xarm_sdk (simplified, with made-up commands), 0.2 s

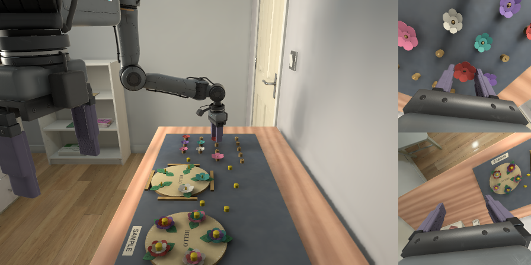R 326 -430 374, 0 0 -100, 0 100 0, 94. L 316 444 58, 0 0 -100, -59 81 0, 48. Base. Camera 580 -662 530, -28 89 -37, 96 29 -1
right.set_servo_cartesian([325.7, -429.6, 373.6, 180.0, 0.0, 180.0])
right.set_gripper_position(850)
left.set_servo_cartesian([316.4, 443.6, 58.1, 180.0, 0.0, -143.9])
left.set_gripper_position(435)
base.move(0.0, 0.0, 0.0)

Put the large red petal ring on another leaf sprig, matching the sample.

right.set_servo_cartesian([325.4, -429.6, 373.5, 180.0, 0.0, 180.0])
left.set_servo_cartesian([310.8, 424.5, 68.4, 179.9, -0.1, -144.5])
left.set_gripper_position(433)
base.move(-0.1, 0.1, 0.0)
